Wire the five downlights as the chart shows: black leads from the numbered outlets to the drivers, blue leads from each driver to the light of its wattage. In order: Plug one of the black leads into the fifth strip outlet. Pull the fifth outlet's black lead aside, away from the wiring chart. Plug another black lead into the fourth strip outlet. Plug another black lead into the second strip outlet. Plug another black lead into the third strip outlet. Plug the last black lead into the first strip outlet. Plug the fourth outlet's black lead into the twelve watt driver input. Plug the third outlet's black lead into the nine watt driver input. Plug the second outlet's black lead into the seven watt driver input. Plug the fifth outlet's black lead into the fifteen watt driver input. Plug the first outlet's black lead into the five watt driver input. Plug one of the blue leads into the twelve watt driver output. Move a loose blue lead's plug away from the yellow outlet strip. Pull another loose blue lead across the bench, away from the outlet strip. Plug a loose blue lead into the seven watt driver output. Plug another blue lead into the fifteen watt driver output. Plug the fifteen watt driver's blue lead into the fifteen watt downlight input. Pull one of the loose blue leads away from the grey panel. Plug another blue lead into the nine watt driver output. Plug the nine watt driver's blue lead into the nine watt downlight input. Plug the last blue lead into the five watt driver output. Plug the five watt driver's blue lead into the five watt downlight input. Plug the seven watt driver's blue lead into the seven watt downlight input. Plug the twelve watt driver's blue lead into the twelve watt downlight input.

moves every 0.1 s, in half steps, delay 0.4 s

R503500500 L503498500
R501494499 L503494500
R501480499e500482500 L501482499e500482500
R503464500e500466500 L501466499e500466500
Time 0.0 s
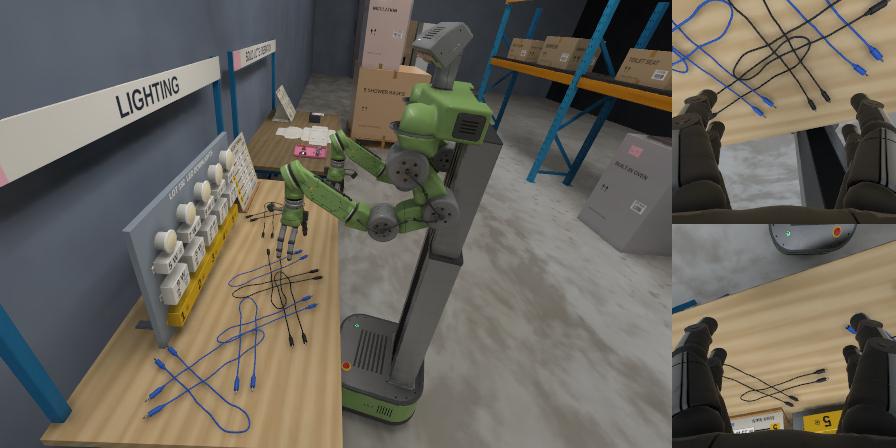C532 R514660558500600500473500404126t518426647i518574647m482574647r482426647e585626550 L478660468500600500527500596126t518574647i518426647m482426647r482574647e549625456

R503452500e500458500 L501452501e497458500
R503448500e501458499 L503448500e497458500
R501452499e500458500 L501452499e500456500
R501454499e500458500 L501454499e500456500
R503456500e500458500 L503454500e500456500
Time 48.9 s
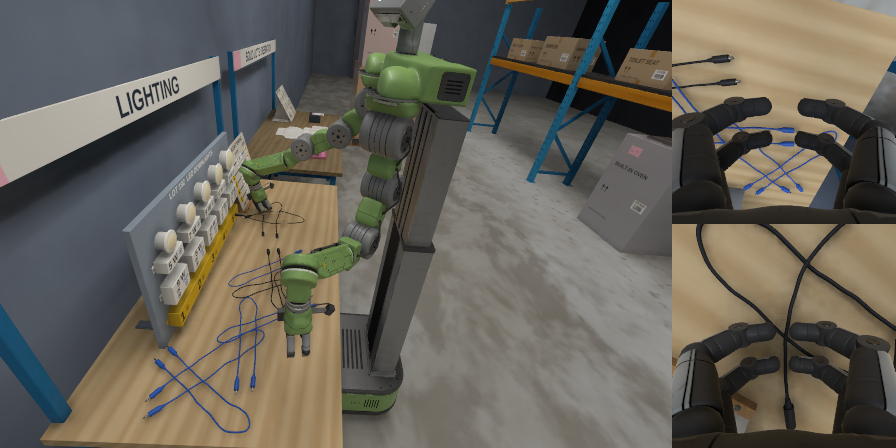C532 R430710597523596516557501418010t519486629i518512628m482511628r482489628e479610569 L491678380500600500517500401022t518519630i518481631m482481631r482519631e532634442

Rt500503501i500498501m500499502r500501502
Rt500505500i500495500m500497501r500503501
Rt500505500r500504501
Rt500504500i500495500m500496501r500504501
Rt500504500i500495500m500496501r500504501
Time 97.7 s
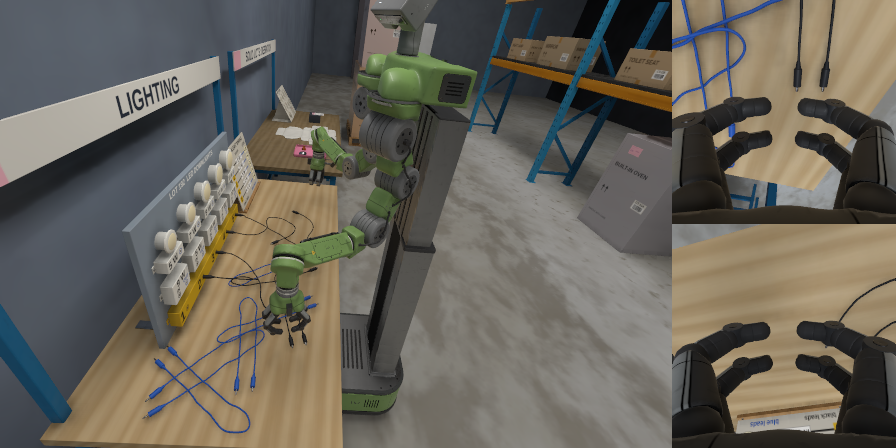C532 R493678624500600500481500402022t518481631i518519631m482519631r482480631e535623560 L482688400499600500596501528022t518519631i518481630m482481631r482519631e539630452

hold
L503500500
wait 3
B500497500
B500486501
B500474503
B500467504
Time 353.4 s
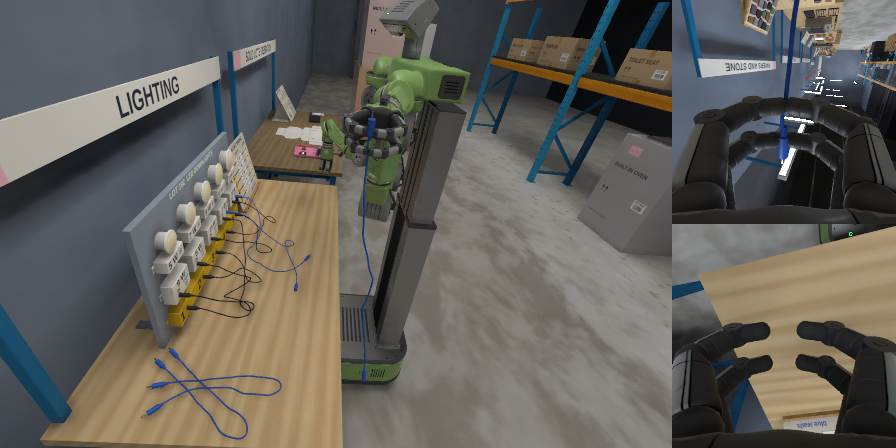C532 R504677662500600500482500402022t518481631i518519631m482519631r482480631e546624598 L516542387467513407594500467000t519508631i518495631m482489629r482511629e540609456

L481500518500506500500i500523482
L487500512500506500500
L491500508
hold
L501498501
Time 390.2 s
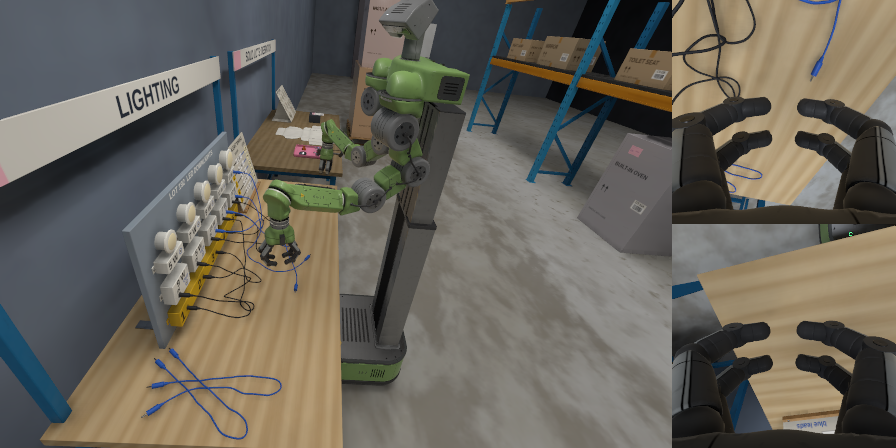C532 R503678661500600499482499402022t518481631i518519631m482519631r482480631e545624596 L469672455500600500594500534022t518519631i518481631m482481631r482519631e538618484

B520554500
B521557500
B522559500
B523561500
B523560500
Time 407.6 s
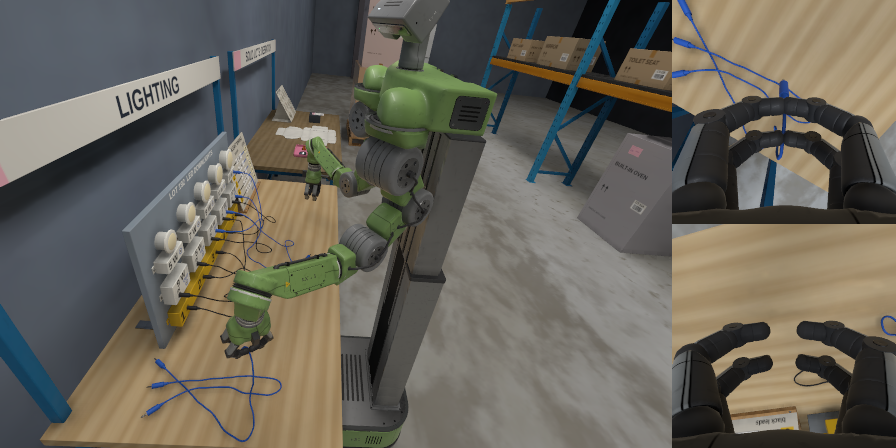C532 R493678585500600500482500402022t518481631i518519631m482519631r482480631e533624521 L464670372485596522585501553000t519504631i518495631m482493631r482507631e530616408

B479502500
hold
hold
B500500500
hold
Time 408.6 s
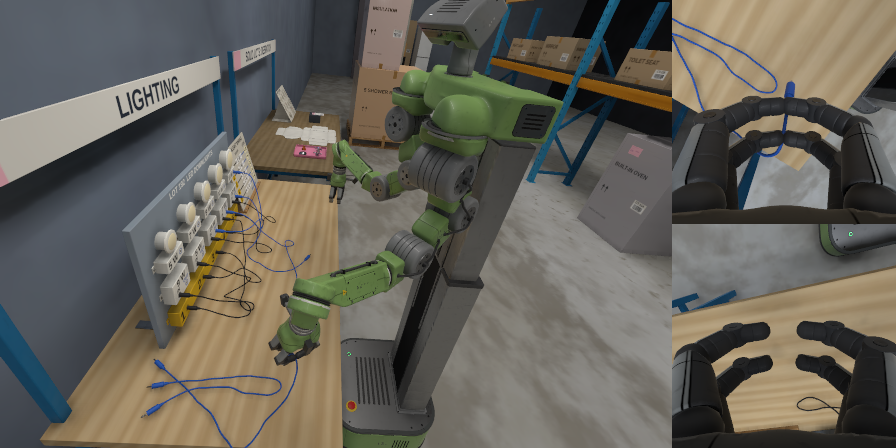C532 R519678582500600500482500402022t518481631i518519631m482519631r482480631e561624518 L489670370485596522585501553000t519504631i518495631m482493631r482507631e558616405

L520542498501548499500
L523544498500552500500
L523546495500554500500
L522550494499554499500
L517556492499552499500
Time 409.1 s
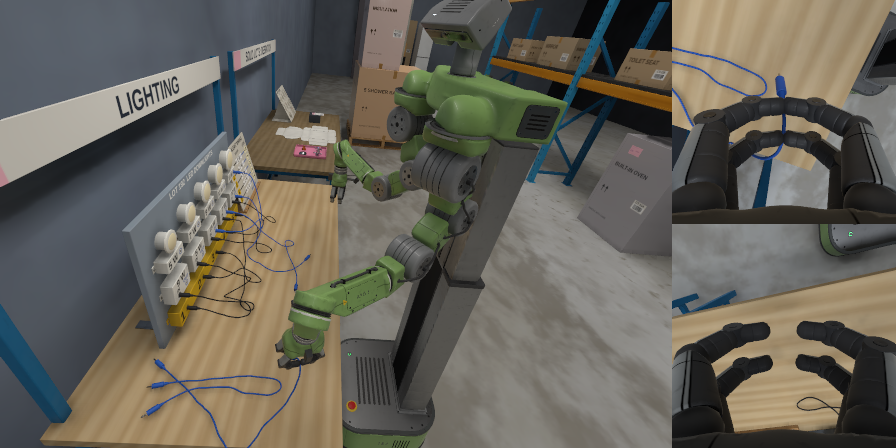C532 R520678582500600500482500402022t518481631i518519631m482519631r482480631e562624518 L493676370492596526596501529000t519504631i518495631m482493631r482507631e557618403

L513562491500550500500
L505564487500544500500
L499562484500536500500
L495554483499526501500
L492546483499518501500
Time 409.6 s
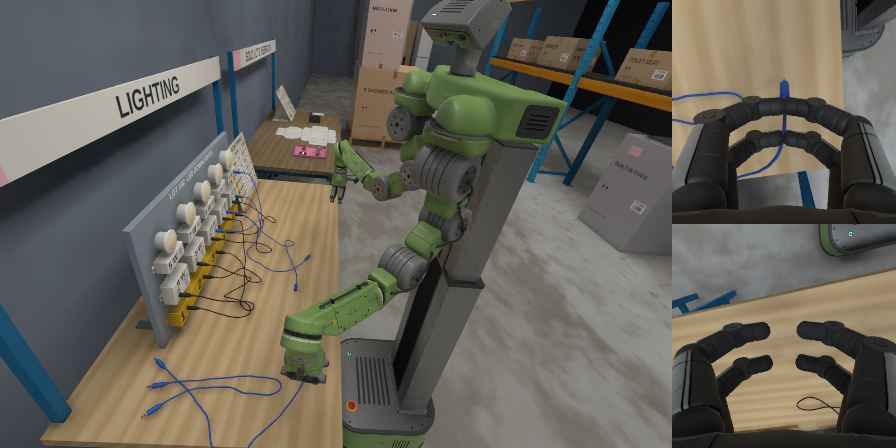C532 R520678582500600500482500402022t518481631i518519631m482519631r482480631e562624518 L498691368506596527598500479000t519504631i518495631m482493631r482507632e554624401

L492536483499512501500
L494526484499506501500
L495518488499504501500
L498512491
L499506496
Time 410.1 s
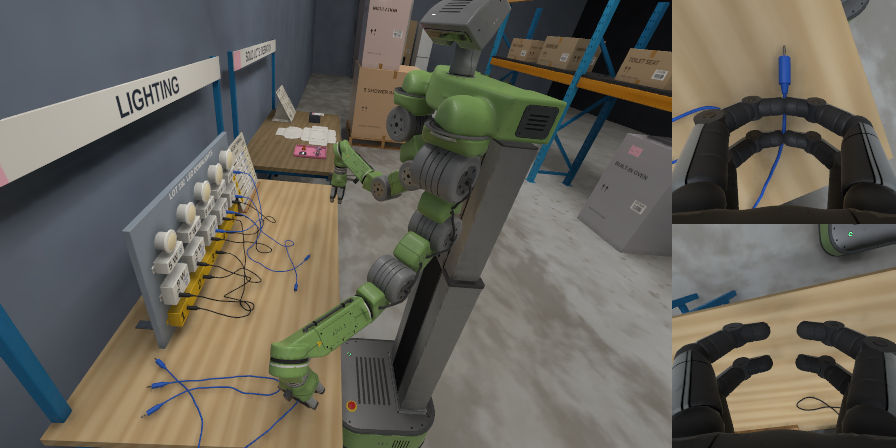C532 R519678582500600500482500402022t518481631i518519631m482519631r482480631e562624518 L497707364514596525588500452000t519504631i518495631m482493631r482507632e548629396

hold
hold
hold
hold
hold
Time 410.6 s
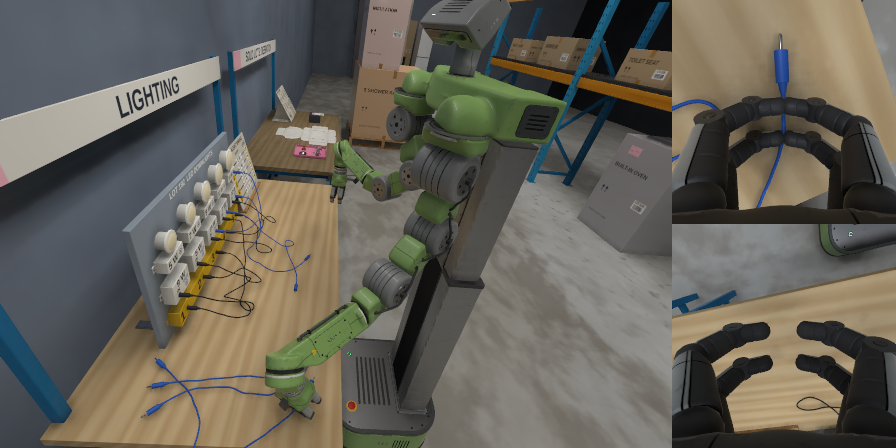C532 R519678582500600500482500402022t518481631i518519631m482519631r482480631e562624518 L496711361514596524587500450000t519504631i518495631m482493631r482507632e545630393

L501498501
hold
hold
hold
hold
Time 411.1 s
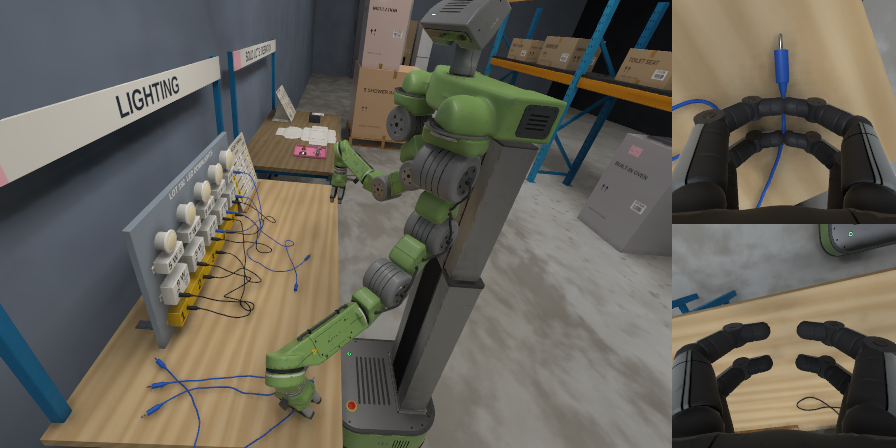C532 R519678582500600500482500402022t518481631i518519631m482519631r482480631e562624518 L496711361514596524587500450000t519504631i518495631m482493631r482507632e545630393

hold
hold
hold
hold
hold
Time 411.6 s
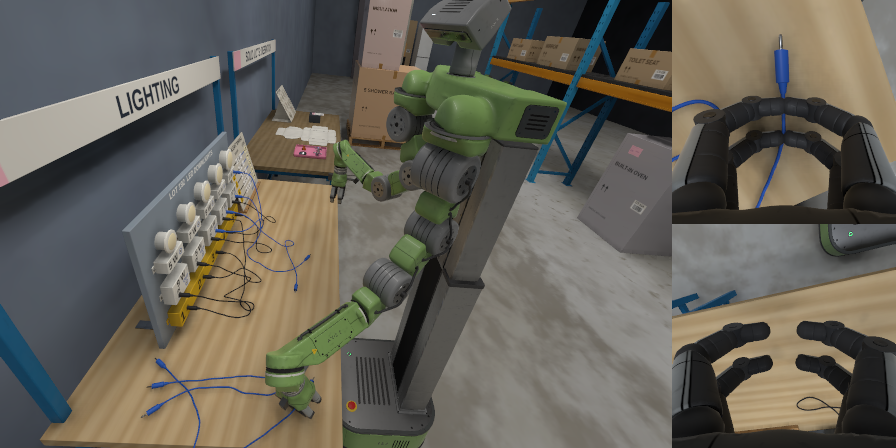C532 R519678582500600500482500402022t518481631i518519631m482519631r482480631e562624518 L496711361514596524587500450000t519504631i518495631m482493631r482507632e545630393

hold
hold
hold
hold
hold
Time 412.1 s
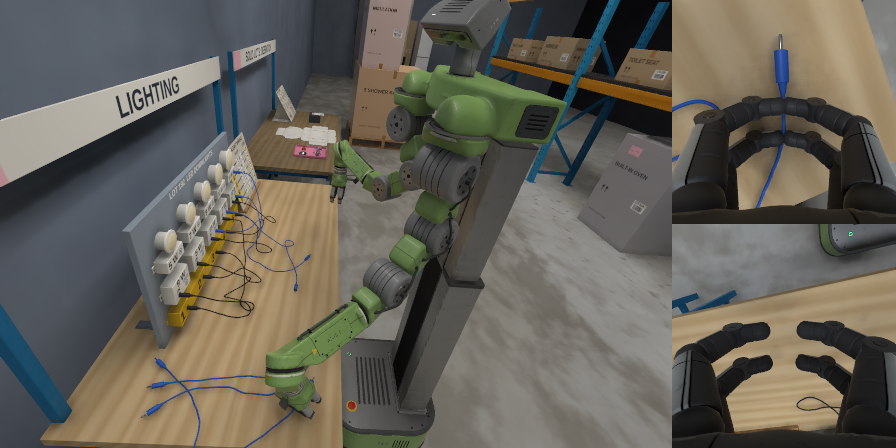C532 R519678582500600500482500402022t518481631i518519631m482519631r482480631e562624518 L496711361514596524587500450000t519504631i518495631m482493631r482507632e545630393

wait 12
Lt500486489i500522483m500522483r500478483
Lt500496494i500510491m500510491r500489490
Lt500509498i500494498m500495497r500505497
Lt499515501i500486500m500488499r500512499
Lm500487500r500513500
Lt500508501m500489502
Lm500496501r500504501
hold
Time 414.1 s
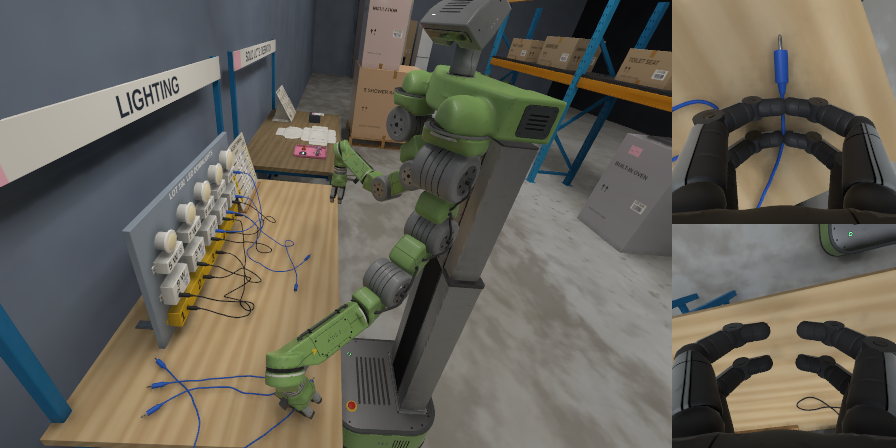C532 R519678582500600500482500402022t518481631i518519631m482519631r482480631e562624518 L496711361514596524587500450000t519507630i518495629m482492630r482508630e545630393

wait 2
L503498500
L503496500
L501494501
L500492500
L501484499499504501500
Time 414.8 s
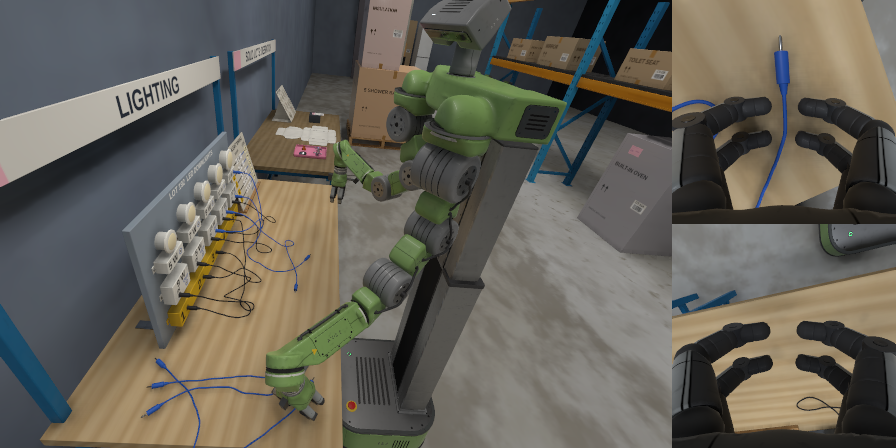C532 R519678582500600500482500402022t518481631i518519631m482519631r482480631e562624518 L496711361514596524587500450022t519519630i518481631m482481631r482520631e545630393

L503468497494510503500
L500452500491522505500
L494440503490536509500
L487436504487546512500
L481438506485550513500
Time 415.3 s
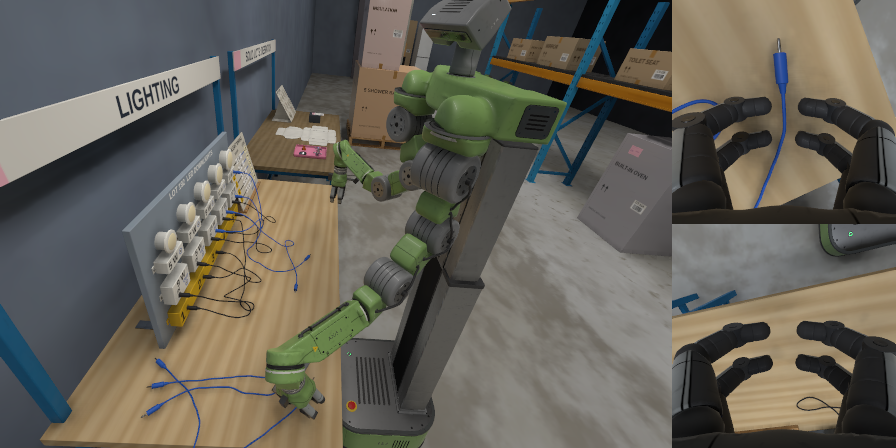C532 R519678582500600500482500402022t518481631i518519631m482519631r482480631e562624518 L496708361514596523586500448022t519519630i518481631m482481631r482519631e545630394

L478444506487550515500
L479450503489546515500
L483460502494538514500
L489472502497526508500
L494482503498514504500
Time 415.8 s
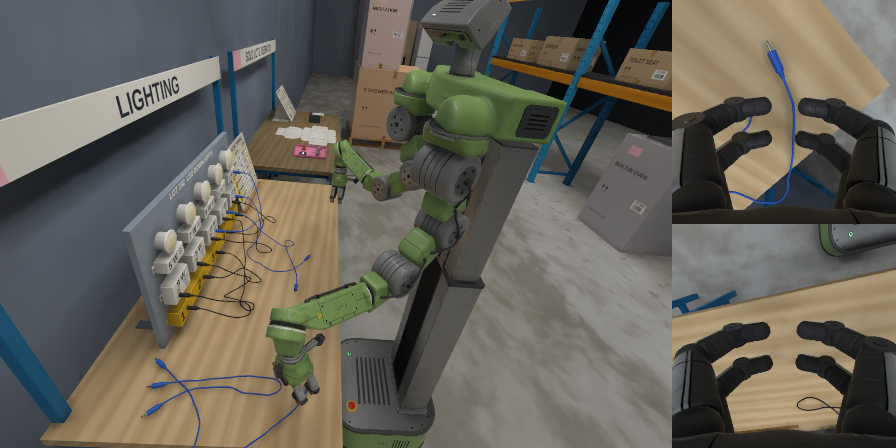C532 R519678582500600500482500402022t518481631i518519631m482519631r482480631e562624518 L493691361509599506560499420022t519519630i518481631m482481631r482519631e551628400

L500492500500506503500
L501498499
hold
hold
B502501500
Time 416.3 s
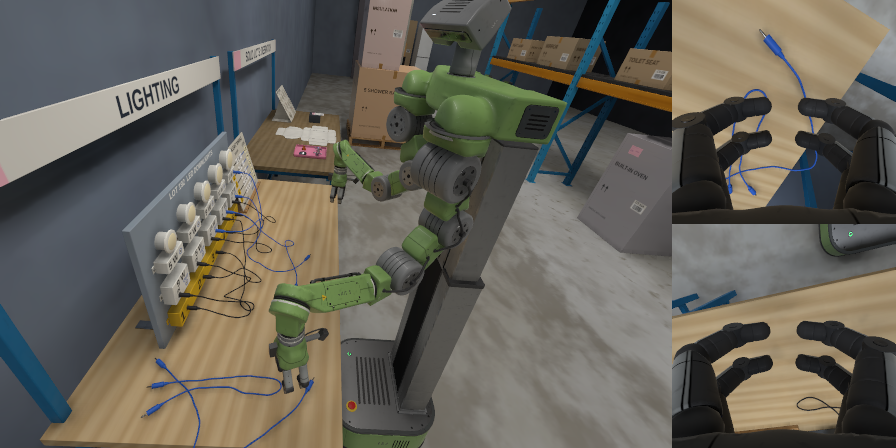C532 R519678582500600500482500402022t518481631i518519631m482519631r482480631e562624518 L489683362500600499537499407022t519519630i518481631m482481631r482519631e553628403

B510502500
B522504501
B534507501
B543510501
B549511501
B551511502
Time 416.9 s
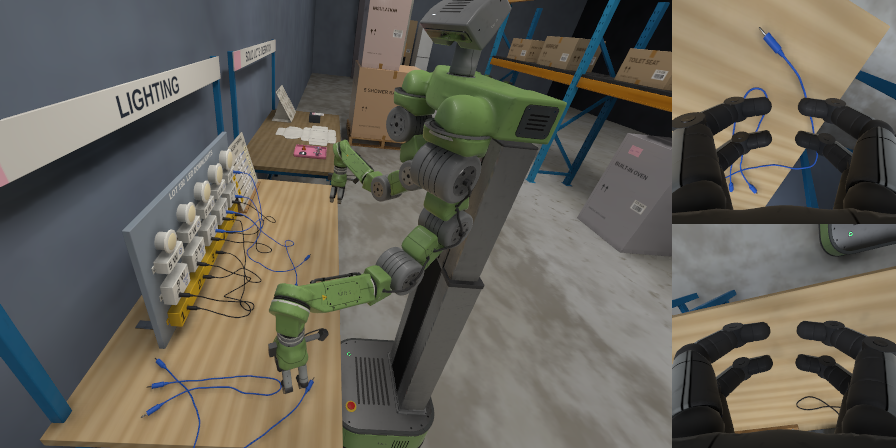C532 R519677582499600500482500402022t518481631i518519631m482519631r482480631e560624518 L488683362500600500537500407022t519519630i518481631m482481631r482519631e552628403

B549510502
B544509501
B536507500
B526505501
B514503501
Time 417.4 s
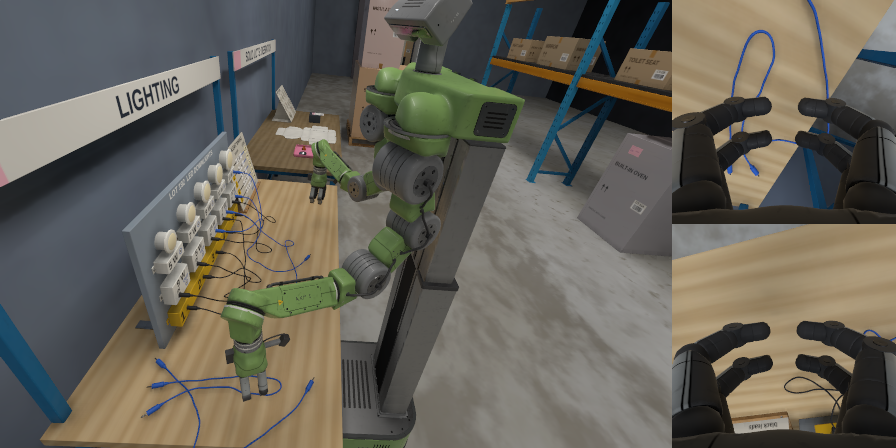C532 R493678576500600500482500402022t518481631i518519631m482519631r482480631e536624513 L463684356500600500537500407022t519519630i518481631m482481631r482519631e529628397

hold
hold
hold
hold
hold
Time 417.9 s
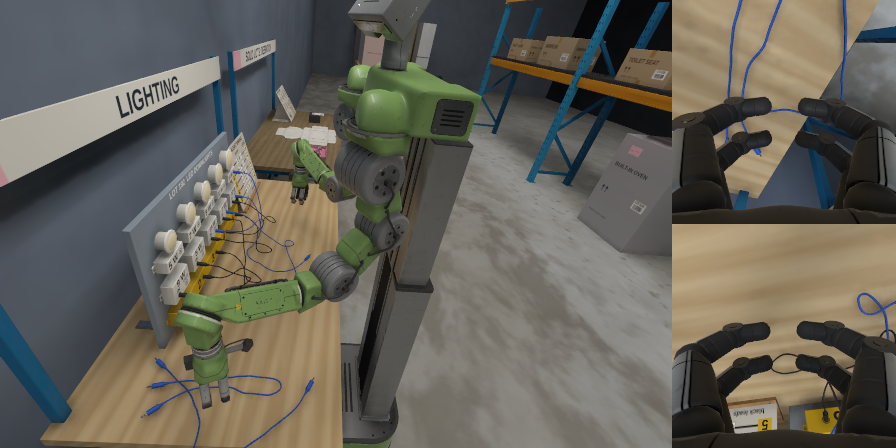C532 R475678573500600500483500402022t518481631i518519631m482519631r482480631e519624509 L446684352500600500538500407022t519519630i518481631m482481631r482519631e512628394

hold
hold
hold
hold
L509506519501502501500
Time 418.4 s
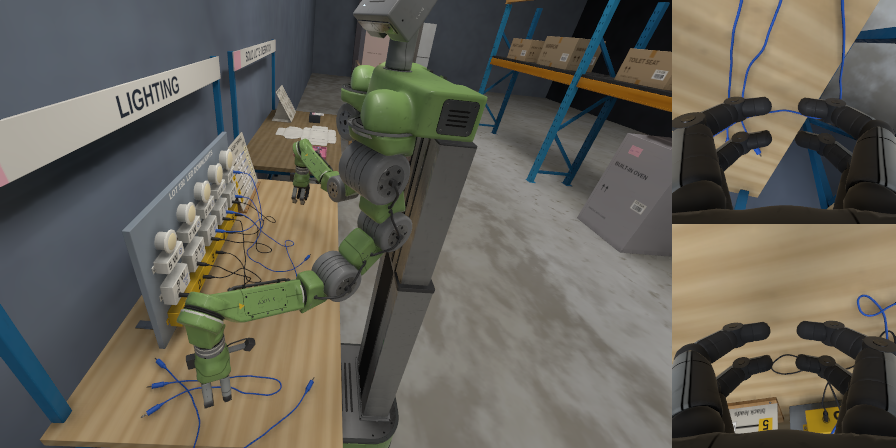C532 R477678573500600500482500402022t518481631i518519631m482519631r482480631e519624509 L447683352500600500538500407022t519519630i518481631m482481631r482519631e511628394

L510520540504506502500
L495544556506510503500
R500500500 L482564563507514502500
L482582554507512502500
L480586537506506503500
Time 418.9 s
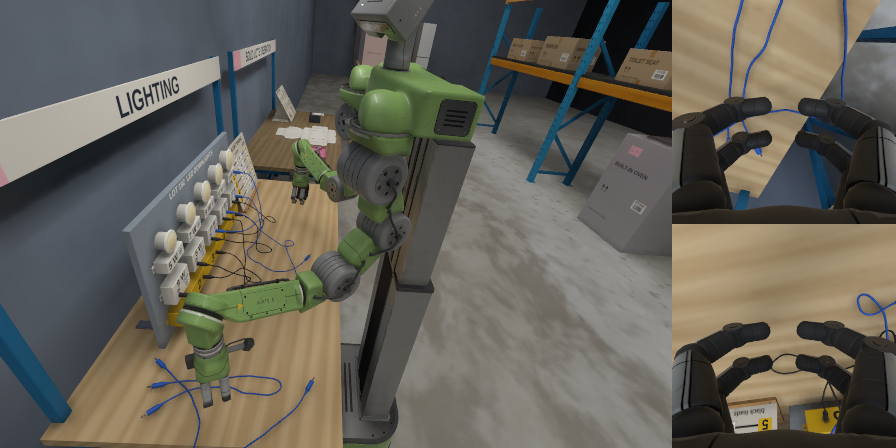C532 R476677573500600500482500402022t518481631i518519631m482519631r482480631e519624509 L448684354500600500537500407022t519519630i518481631m482481631r482519631e512629395

L451564523503502503500
L416532512
L398512504
L395504501
L404498498
